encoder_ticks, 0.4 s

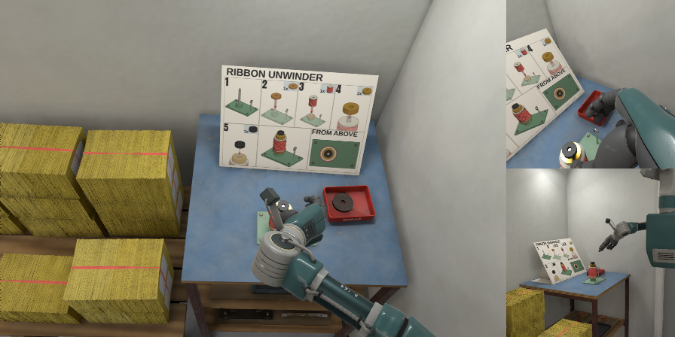R joints 113 79 -117 135 36 -82 147, 510 -305 1042, 64 22 -74, 33 -94 1, 60, tips 15 9 124, 24 85 125, 6 84 125, -10 40 66, -21 39 60. Torso joints 682. Base. Camera 87 -192 1821, 56 -2 -83, 1 -100 4
3339,2951,721,3582,2454,1120,3717,60,15,9,124,24,85,125,6,84,125,-10,40,66,-21,39,60,682,0,0,2048

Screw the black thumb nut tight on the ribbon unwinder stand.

done
